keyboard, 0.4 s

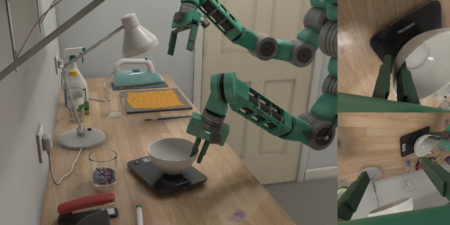R 43 263 1333, -19 85 -49, 58 -31 -76, 104. L 79 521 965, -31 95 5, -94 -31 14, 12. Base. Camera 1494, 0 36 93, 100 -1 0

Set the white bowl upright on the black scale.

L> d1 f12 z34
